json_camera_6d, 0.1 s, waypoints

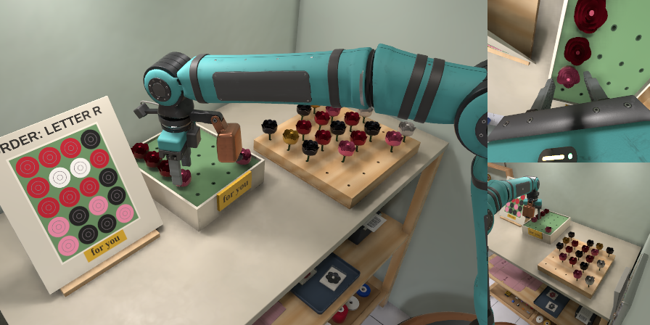R -138 17 951, -1 78 62, 19 -61 77, 56. Camera 1515, 1 -78 -63
{"arm": {"position": [-0.138, 0.017, 0.951], "rotation": [-0.981, -0.126, 0.148, 0.194, -0.612, 0.767], "gripper": 0.056}}

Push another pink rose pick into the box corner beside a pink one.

{"arm": {"position": [-0.094, -0.024, 0.937], "rotation": [-0.981, -0.126, 0.148, 0.195, -0.612, 0.767], "gripper": 0.056}}
